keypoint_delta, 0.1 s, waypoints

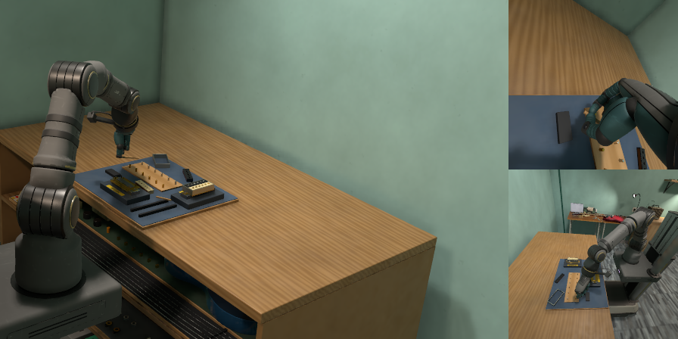R -279 792 1900, -6 99 -9, 6 10 99, 0, tips 15 32 90, 16 45 92, 6 38 53. Base. Camera 843, 4 38 92, 100 -10 0

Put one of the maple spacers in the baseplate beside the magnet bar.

R510498482492497492498499491t501506497i501494497m500500500 B500500500
